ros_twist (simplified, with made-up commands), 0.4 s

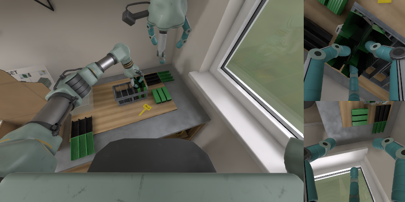R 445 -42 488, 28 -8 -96, 93 -24 29, 75, tips 0 -46 147, 39 22 147, -39 23 147. L 645 99 137, 8 -23 -97, -99 13 -11, 36, tips 0 31 147, 14 -9 142, -27 -17 146. Base. Head 0 54. Camera 100 0 678, 58 0 -81, 0 -100 0

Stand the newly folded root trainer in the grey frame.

right_twist: {linear: {x: 0.000, y: 0.000, z: 0.000}, angular: {x: 0.00, y: 0.00, z: 0.00}}
right_gripper: {position: 0.075}
right_thumb: {thumb_x: 0.000, thumb_y: 0.000, thumb_z: 0.000}
right_index: {index_x: 0.000, index_y: 0.000, index_z: 0.000}
right_middle: {middle_x: 0.000, middle_y: 0.000, middle_z: 0.000}
left_twist: {linear: {x: 0.001, y: 0.000, z: 0.040}, angular: {x: 0.00, y: 0.00, z: 0.00}}
left_gripper: {position: 0.038}
left_thumb: {thumb_x: 0.000, thumb_y: 0.034, thumb_z: 0.009}
left_index: {index_x: 0.003, index_y: -0.003, index_z: 0.000}
left_middle: {middle_x: -0.027, middle_y: -0.041, middle_z: 0.013}
cmd_vel: {linear: {x: 0.000, y: 0.000}, angular: {z: 0.000}}
head: {pan: 0.00, tilt: 0.00}
